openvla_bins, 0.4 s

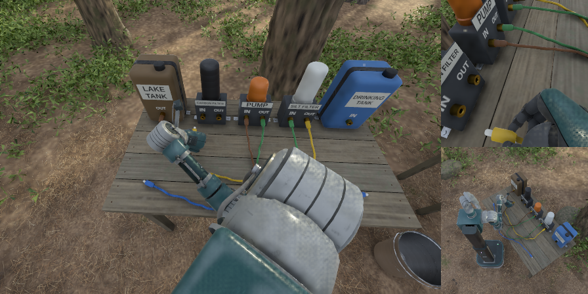R -108 -50 724, -23 -15 96, 94 23 26, 5, tips 15 33 124, 16 60 126, 7 45 63, -10 43 56, -22 42 51. Base. Head -53 56. Camera 1461, 0 -56 -83

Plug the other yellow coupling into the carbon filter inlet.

143 109 157 126 132 137 0 128 128 128 128 128 128 128 128 128 128 128 128 128 128 128 128 128 128 128 128
